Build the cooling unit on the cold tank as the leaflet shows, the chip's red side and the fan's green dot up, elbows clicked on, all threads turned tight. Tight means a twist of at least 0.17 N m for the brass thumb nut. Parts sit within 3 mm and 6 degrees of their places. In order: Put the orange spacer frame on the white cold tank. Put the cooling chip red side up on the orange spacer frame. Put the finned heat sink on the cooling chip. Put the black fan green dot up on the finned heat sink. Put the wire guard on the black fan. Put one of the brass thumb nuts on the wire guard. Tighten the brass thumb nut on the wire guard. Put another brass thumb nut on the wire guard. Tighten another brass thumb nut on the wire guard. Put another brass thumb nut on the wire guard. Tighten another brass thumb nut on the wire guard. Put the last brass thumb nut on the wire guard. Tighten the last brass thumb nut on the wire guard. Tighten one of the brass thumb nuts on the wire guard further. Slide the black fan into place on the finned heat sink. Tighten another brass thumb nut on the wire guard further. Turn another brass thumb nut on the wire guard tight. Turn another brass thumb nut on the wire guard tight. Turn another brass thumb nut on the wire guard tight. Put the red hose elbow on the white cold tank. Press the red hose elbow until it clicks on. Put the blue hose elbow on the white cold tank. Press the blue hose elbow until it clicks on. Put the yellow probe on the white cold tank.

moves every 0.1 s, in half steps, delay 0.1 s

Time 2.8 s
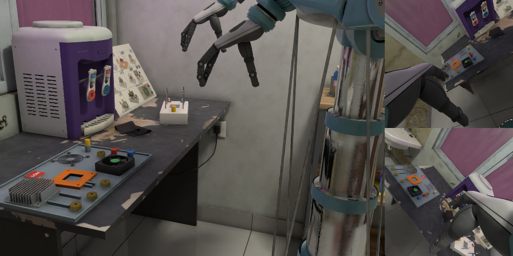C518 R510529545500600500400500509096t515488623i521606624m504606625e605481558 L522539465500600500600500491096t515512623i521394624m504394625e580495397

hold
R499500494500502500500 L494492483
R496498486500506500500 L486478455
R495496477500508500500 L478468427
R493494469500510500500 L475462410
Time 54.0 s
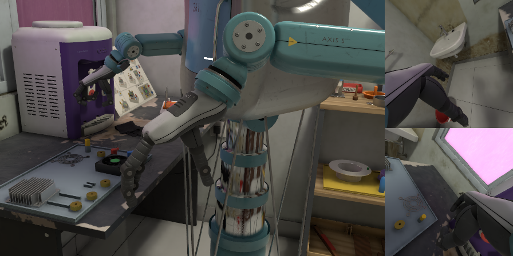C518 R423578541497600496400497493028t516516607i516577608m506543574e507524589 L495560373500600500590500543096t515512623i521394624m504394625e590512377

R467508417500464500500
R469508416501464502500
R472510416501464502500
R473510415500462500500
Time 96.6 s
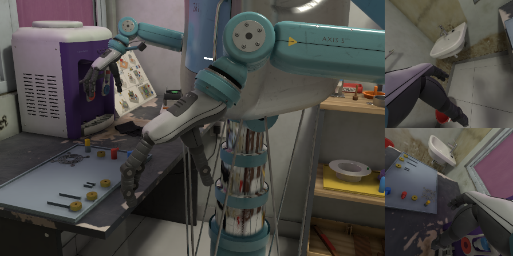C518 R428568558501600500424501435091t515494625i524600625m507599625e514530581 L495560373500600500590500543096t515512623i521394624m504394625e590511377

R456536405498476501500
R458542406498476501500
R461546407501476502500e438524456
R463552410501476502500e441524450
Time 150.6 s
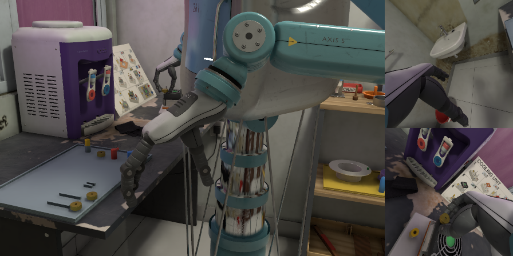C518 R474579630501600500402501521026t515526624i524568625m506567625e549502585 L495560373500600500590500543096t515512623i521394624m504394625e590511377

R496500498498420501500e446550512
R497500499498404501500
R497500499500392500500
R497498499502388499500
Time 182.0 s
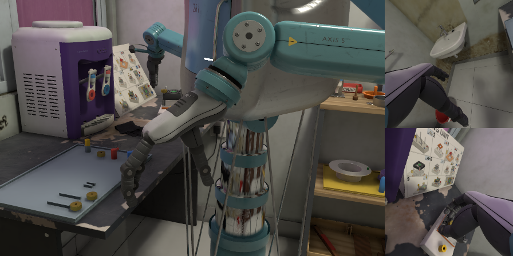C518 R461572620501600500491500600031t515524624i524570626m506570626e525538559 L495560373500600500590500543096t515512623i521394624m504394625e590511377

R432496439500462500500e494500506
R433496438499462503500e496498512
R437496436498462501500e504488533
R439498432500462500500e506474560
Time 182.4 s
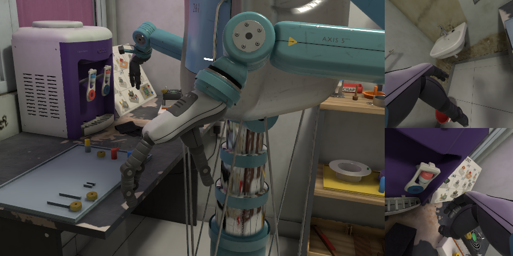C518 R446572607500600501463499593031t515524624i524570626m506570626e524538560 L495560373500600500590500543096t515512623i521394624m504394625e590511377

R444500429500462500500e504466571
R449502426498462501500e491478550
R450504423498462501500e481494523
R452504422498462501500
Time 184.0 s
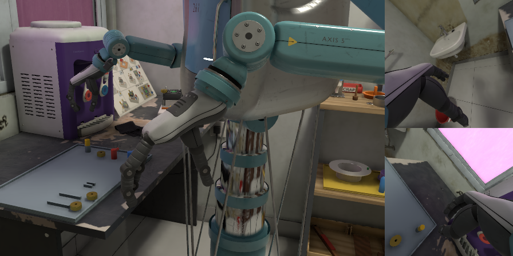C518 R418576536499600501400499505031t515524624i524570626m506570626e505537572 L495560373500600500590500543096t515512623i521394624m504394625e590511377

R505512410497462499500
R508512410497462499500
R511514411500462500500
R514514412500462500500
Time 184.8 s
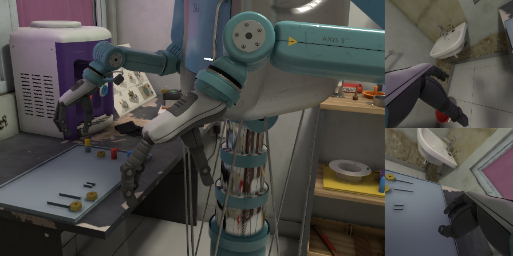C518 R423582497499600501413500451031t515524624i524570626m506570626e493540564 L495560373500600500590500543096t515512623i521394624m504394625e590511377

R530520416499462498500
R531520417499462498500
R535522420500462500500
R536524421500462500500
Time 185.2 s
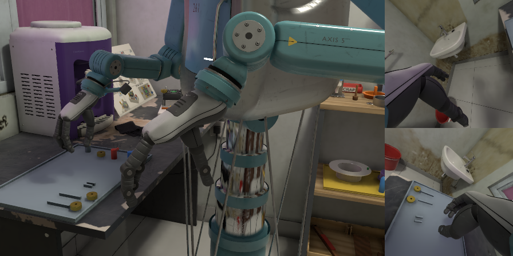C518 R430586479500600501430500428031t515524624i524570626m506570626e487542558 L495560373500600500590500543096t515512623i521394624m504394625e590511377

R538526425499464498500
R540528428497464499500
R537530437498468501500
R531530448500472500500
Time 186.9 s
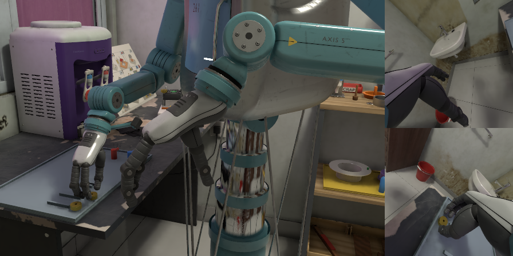C518 R443605456500600500465500406031t515524624i524570626m506570626e480543542 L495560373500600500590500543096t515512623i521394624m504394625e590511377

hold
R500502500
hold
hold
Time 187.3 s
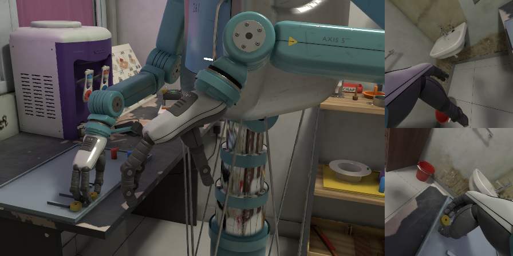C518 R443607456500600500465500406031t515524624i524570626m506570625e480543542 L495560373500600500590500543096t515512623i521394624m504394625e590511377

hold
Rt500505500i500494500m500495500
hold
Ri500494500m500495500
Rt500504500i500494500m500495500
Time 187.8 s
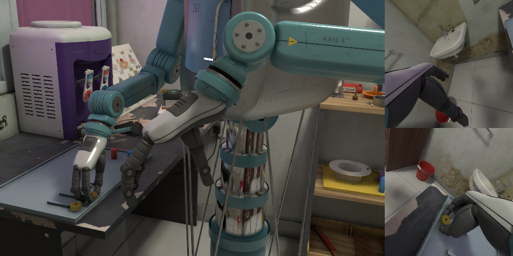C518 R443607456500600500465500406023t515528624i524565626m506566625e480543542 L495560373500600500590500543096t515512623i521394624m504394625e590511377

Rt500499500i500498500m500495500
Rm500494500
Rt500501499i499497499m500499499
Rt501507499i499496499m500499499
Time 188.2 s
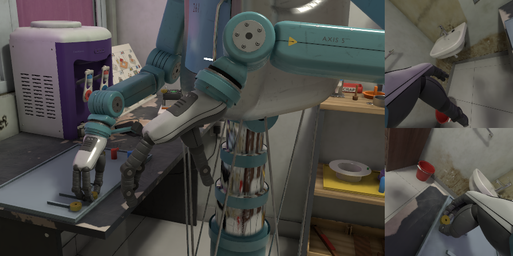C518 R443607456500600500465500406021t515526624i524563626m506561626e480543542 L495560373500600500590500543096t515512623i521394624m504394625e590511377

Rt501511498i499495499m500499499
Rt501510498m500498499
Ri499495499m500497499
Rt501507498i499494498
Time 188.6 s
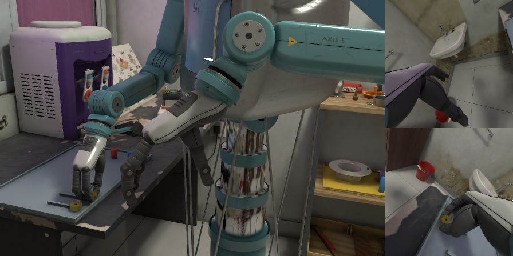C518 R443607456500600500465500406018t515529624i524562626m506562625e480543542 L495560373500600500590500543096t515512623i521394624m504394625e590511377

hold
hold
R500492500
R500482500
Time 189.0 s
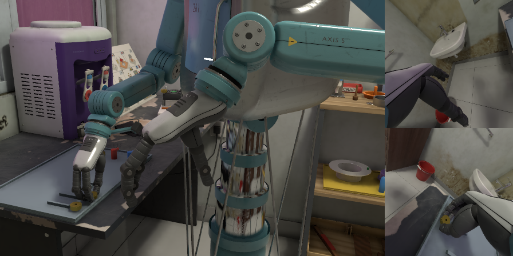C518 R443607456500600500465500406018t515528624i524561626m506562625e480543542 L495560373500600500590500543096t515512623i521394624m504394625e590511377

R500470500
R498460501
R495444508
R492428517
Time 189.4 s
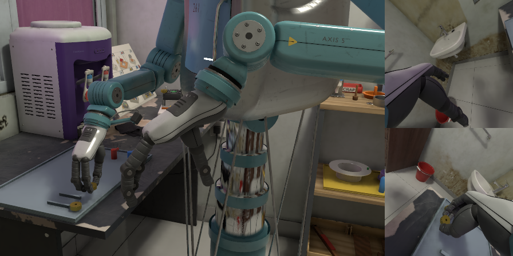C518 R442600456500600500465500406018t515528624i524561626m506562625e480543543 L495560373500600500590500543096t515512623i521394624m504394625e590511377

R482418535500504500500
R472416553500508500500
R465426569500508500500t501510498
R458438580500508500500i499494498m500496498
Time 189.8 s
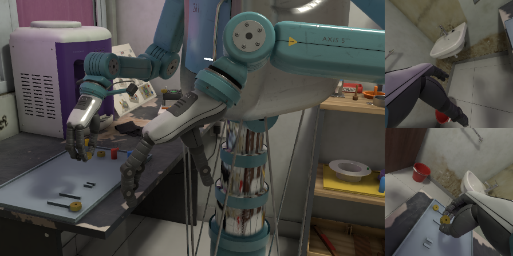C518 R438582465499600500461500408018t515528624i524561626m506562625e477541551 L495560373500600500590500543096t515512623i521394624m504394625e590511377

R452452586500508500500t501511497
R450462590499508498500
R448470591502508499500
R449476588502508499500t502511498
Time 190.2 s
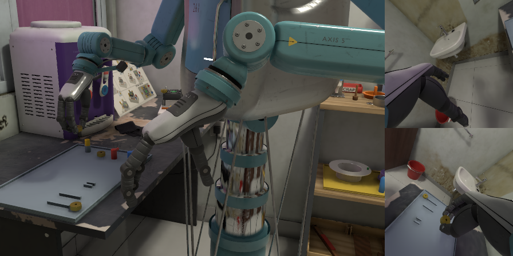C518 R427572484500600499456499410017t514529624i524561625m507562625e472535566 L495560373500600500590500543096t515512623i521394624m504394625e590511377

R452480582500508500500
R455486572500508500500
R460490560500506500500
R467492549500504500500
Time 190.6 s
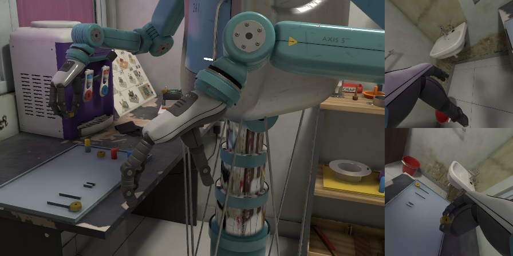C518 R417569500500600499451500413018t514529625i524561625m507562625e470526579 L495560373500600500590500543096t515512623i521394624m504394625e590511377

R480496529
hold
hold
hold
Re510514489
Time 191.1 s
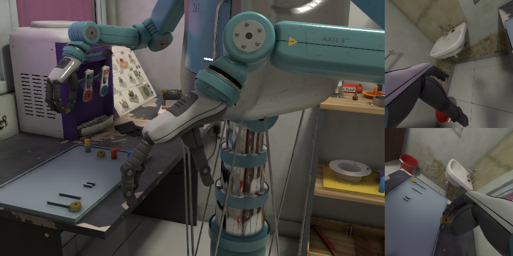C518 R414568505500600499450499413018t514529625i524561625m507562625e470523583 L495560373500600500590500543096t515512623i521394624m504394625e590511377

Re524534474
Re532548461
Re534548453
Re533546447
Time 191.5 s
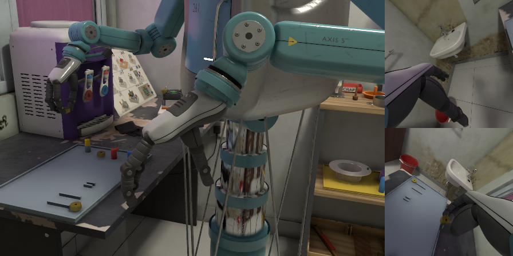C518 R414568505500600499450499413018t514529625i524561625m507562625e474529578 L495560373500600500590500543096t515512623i521394624m504394625e590512377

Re533542442
R500500500e530540439
Re523528446
hold
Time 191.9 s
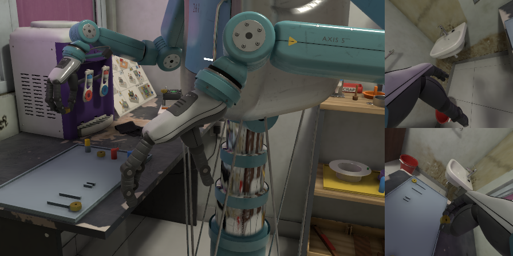C518 R414568505500600499450499413018t514529625i524561625m507562625e481538566 L495560373500600500590500543096t515512623i521394624m504394625e590511377

R500500500
hold
hold
hold
R501470502
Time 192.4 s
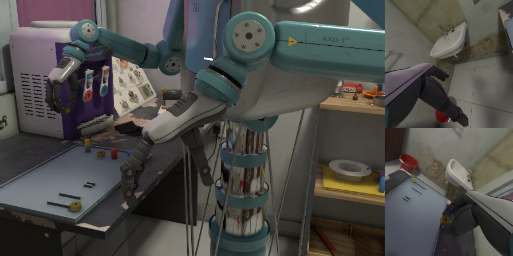C518 R414568505500600500450499413018t514529625i524561625m507562625e482539562 L495560373500600500590500543096t515512623i521394624m504394625e590511377

R500440504
R501416513
R504406526e466486514
R510408543e473482521
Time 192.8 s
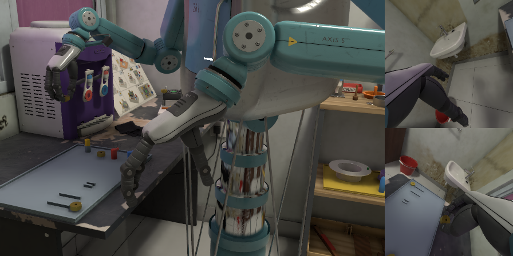C518 R414557507500600500450499413018t515529625i524561625m507562625e479537564 L495560373500600500590500543096t515512623i521394624m504394625e590511377

R516416561
R521432579t503511497m499497499
R526452592e523472564
R529472600e544470571
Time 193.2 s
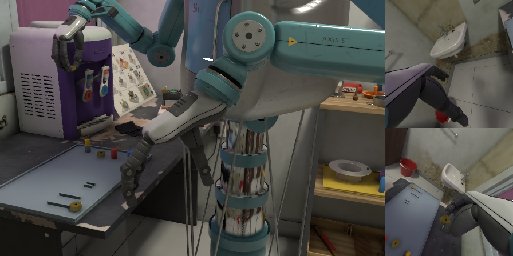C518 R417539519499600499450499414018t515529625i524561625m506562625e476533571 L495560373500600500590500543096t515512623i521394624m504394625e590511377

R532486605
R535500606502504499500e573482549
R535510603502508499500e580482542
R537516602502512499500e581490525
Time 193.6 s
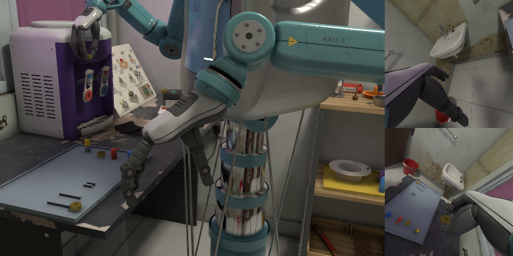C518 R424535541499600499449499414017t516530624i524562626m506562625e488528584 L495560373500600500590500543096t515512623i521394624m504394625e590511377

R538520603502516499500
R539524601501516497500
R540526600499516498500
R542530599500516500500
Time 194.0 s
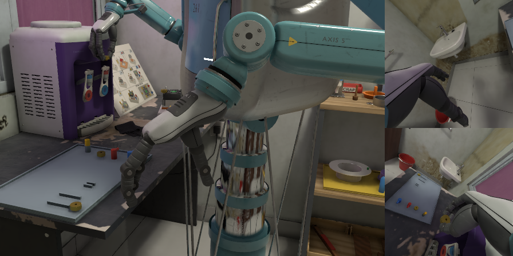C518 R432539563500600500440500420017t516530624i524562626m506562625e504527587 L495560373500600500590500543096t515512623i521394624m504394625e590511377

R541532597502516499500
R543534596502516499500t501510497i499492498
R543534596502516499500
R544536595502516499500
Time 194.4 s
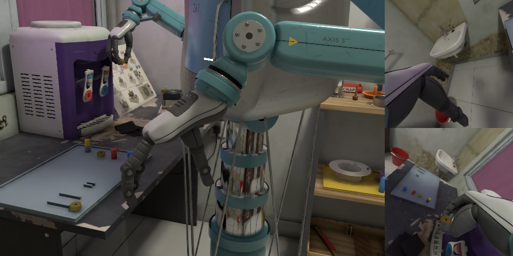C518 R441546584500600499431499427017t516530624i524562626m506562625e516526585 L495560373500600500590500543096t515512623i521394624m504394625e590511377

R545536592502516499500
R545538592502516499500
R545538592502516499500
R547540591502516499500
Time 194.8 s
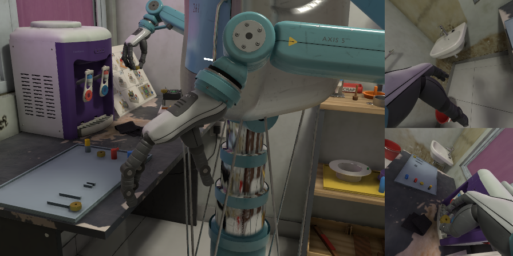C518 R450554604500600499423499436017t515530624i524562626m506562625e523524585 L495560373500600500590500543096t515512623i521394624m504394625e590511377

R547540588503516501500
R547540588503516501500
R548540585502516499500
R545538580502514499500
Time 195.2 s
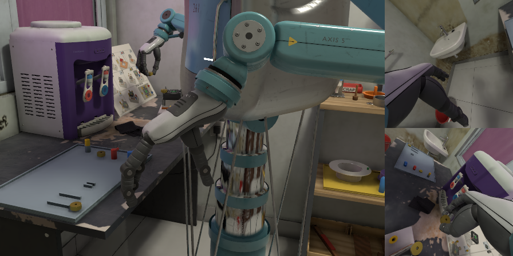C518 R461562624500600500416499446017t515530624i524562626m506562625e524521587 L495560373500600500590500543096t515512623i521394624m504394625e590511377

R540534572502514499500
R537532560502512499500
R532528551502510499500
R525524541502508499500
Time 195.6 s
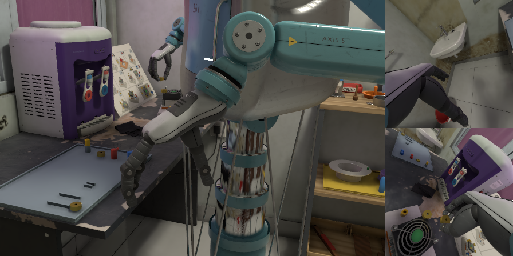C518 R470570639500600500411500454017t515529624i524562626m506562625e522518592 L495560373500600500590500543096t515512623i521394624m504394625e590511377

R518522529502506499500
R509514515
Rt501507498i499494498m501499500
hold
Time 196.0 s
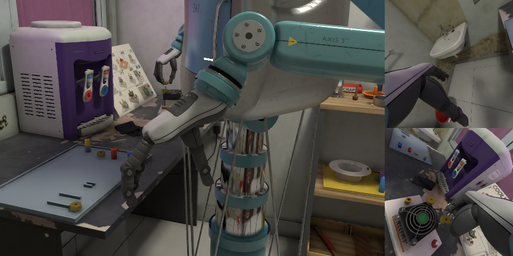C518 R474575646500600500409500458017t515529624i524562626m506562625e519516595 L495560373500600500590500543096t515512623i521394624m504394625e590511377

hold
hold
R499500503
R496500505
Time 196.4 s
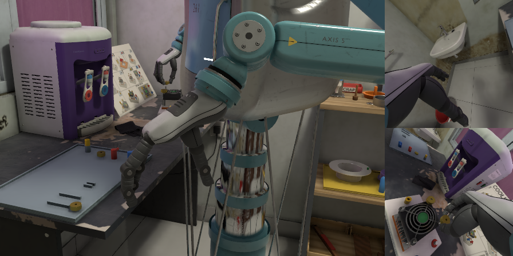C518 R474575646500600500409500458018t514529624i525561626m507562626e519516595 L495560373500600500590500543096t515512623i521394624m504394625e590511377

R496500505
hold
hold
hold
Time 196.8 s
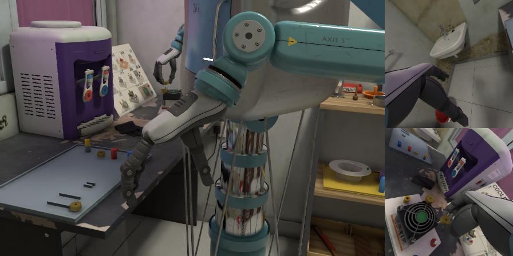C518 R473575646500600500409500458018t514529624i525561626m507562626e518515595 L495560373500600500590500543096t515512623i521394624m504394625e590511377

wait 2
R501502497
R501506497
R502510499
R500510500t503507498i498494498
R500510500
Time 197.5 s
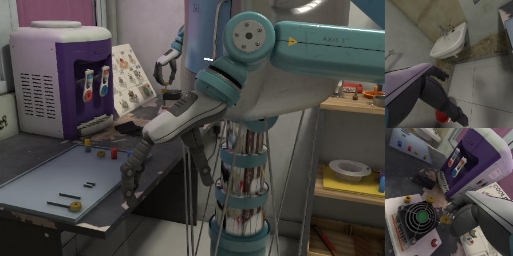C518 R474576646500600500409500458018t514529624i525561626m507562626e518516595 L495560373500600500590500543096t515512623i521394624m504394625e590511377

R500510500
R500510500
R500510500
hold
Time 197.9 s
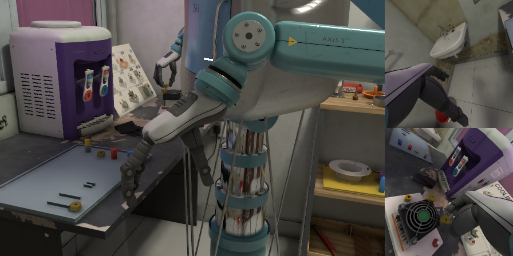C518 R473578646500600500409500458018t516529624i524562626m507562625e517516595 L495560373500600500590500543096t515512623i521394624m504394625e590511377

R500502500
hold
hold
R501500502500514500500
R501502502500530500500
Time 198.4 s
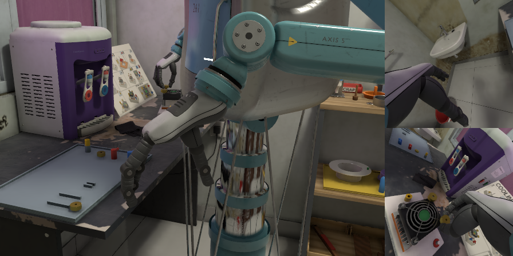C518 R473579646500600500409500458018t516529624i524562626m507562625e516516595 L495560373500600500590500543096t515512623i521394624m504394625e590511377

R503502501500552500500
R500502500500572500500t501508499i499493498m499497499e541548437
R500502500500592500500t501509498
R500502500500608500500t501510498i499492498
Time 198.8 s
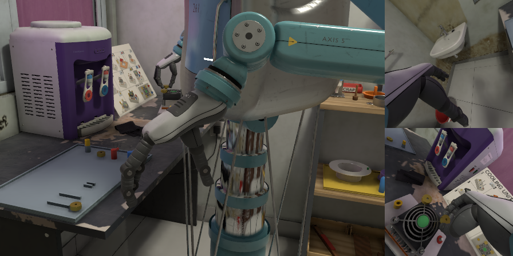C518 R473579646501600500400501493018t516529624i524562626m507562625e523523587 L495560373500600500590500543096t515512623i521394624m504394625e590512377

R500502500500614500500m500497499e507558409
R497502499501614502500
R496502500501614502500e443558423
R497502502502612499500
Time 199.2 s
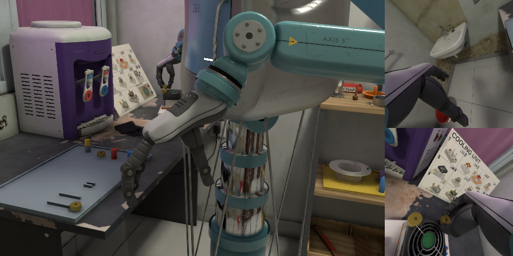C518 R473579646500600499426501567017t514529624i525561626m506562625e525534569 L495560373500600500590500543096t515512623i521394624m504394625e590512377

R497502502502614499500
R497502502500614500500
R497500502500614500500
R497500502499614498500
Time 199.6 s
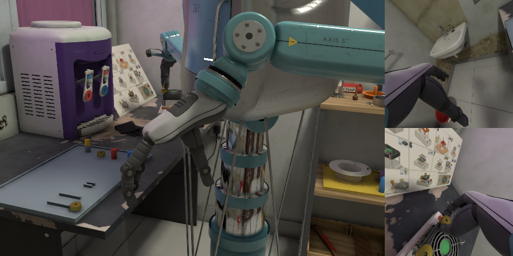C518 R473579646499600500500500600017t513528624i524560625m506561625e504543557 L495560373500600500590500543096t515512623i521394624m504394625e590512377

R497500502499614498500t505511497i498495498
R497500502499614498500
R497500502499614498500
R498500504499614498500
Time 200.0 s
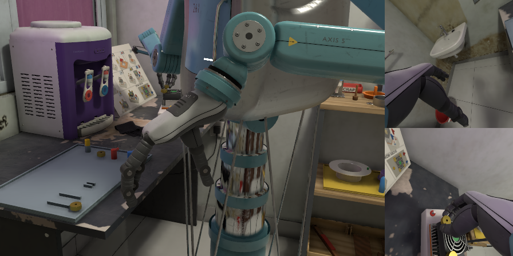C518 R473579646499600500574501567017t513529624i524560625m506562625e479539560 L495560373500600500590500543096t515512623i521394624m504394625e590512377

R498500504499612498500
R498500504499610498500
R499500503499596498500
R498498504500574500500
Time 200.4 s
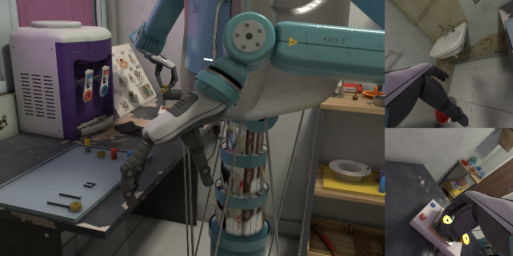C518 R474579646500600500600500490017t514529624i523560625m506563626e466524578 L495560373500600500590500543096t515512623i521394624m504394625e590511377

R498498504500540500500
R497498502498514501500
Rt501508498m500493497
hold
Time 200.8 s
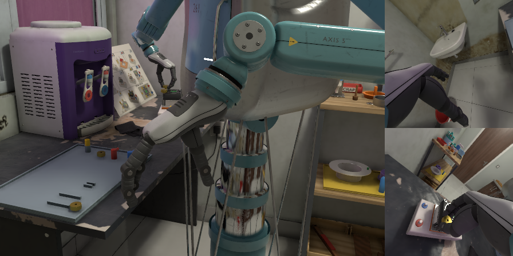C518 R474579647501600500590500457016t517531624i523560625m506564626e467514589 L495560373500600500590500543096t515512623i521394624m504394625e590511377

Rt500506499i500496499m500495498
R496500500499496503500t500502500i500499500m500498500
R494500499499492503500t500499500i500501500m500501500
R495500496498484501500i499501500m500501500
R495500496498474501500t500498500i499502500m500502500
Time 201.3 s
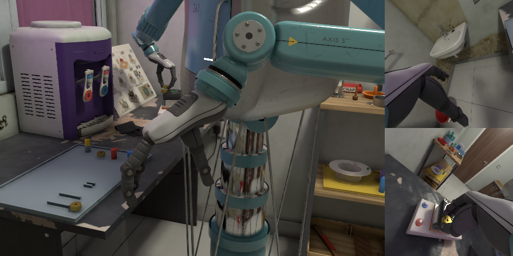C518 R474579647500600501591500459018t517530624i524561626m506565626e466515588 L495560373500600500590500543096t515512623i521394624m504394625e590511377

R495500496500450500500t500497500i500502500m500502500
R496502498500426500500m500502500
R499502498500408500500t500499500i500500499
R500500500500400500500t500501500
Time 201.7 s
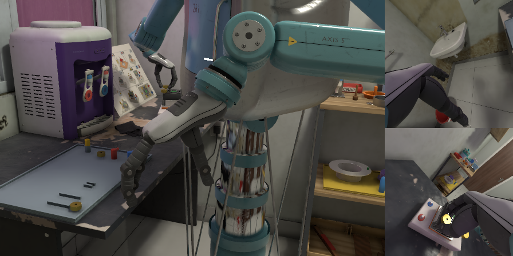C518 R473579646500600500600500493024t517527624i524565626m506567626e465525577 L495560373500600500590500543096t515512623i521394624m504394625e590512377

R500500500500398500500e558564427
R500500500500400500500
R500500500500400500500
R500498500500398500500
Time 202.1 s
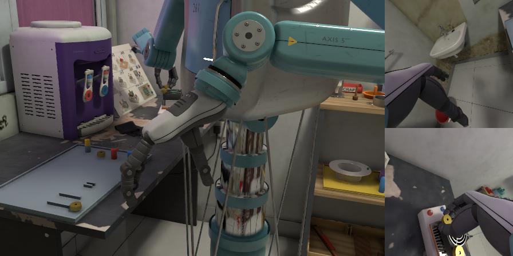C518 R473579646500600500578500562023t517528624i524565625m506568626e476538561 L495560373500600500590500543096t515512623i521394624m504394625e590511377

R500500500500398500500e602524479
R501500502500400500500m500501500
R502500503498400501500t499499500i500502500m500500499
R501500502498398501500
